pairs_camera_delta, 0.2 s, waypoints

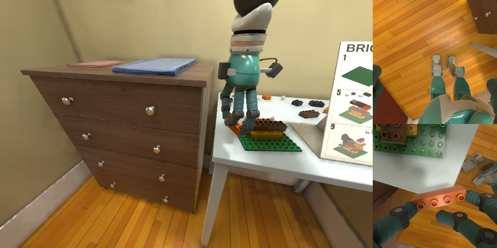R 112 -10 315, 0 85 53, 13 52 -84, 38, tips 0 -29 144, 12 44 147, -12 8 141. L -265 -104 -84, 0 85 53, 70 -38 61, 126, tips 0 75 145, 12 -74 147, -12 -74 147. Base. Head -46 32. Camera 256, 0 -85 -53

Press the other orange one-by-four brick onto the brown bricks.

R: position x=+33 y=-6 z=+7 rotation rx=-0.5 ry=-16.6 rz=-10.9 grip=-15 thumb thumb_x=+0 thumb_y=+26 thumb_z=-9 index index_x=+0 index_y=-42 index_z=-11 middle middle_x=+0 middle_y=-1 middle_z=+0 | L: position x=+0 y=+0 z=+0 | base forward=+0 left=+0 turn_left=+0.0 | head pan=+0.1 tilt=+0.0
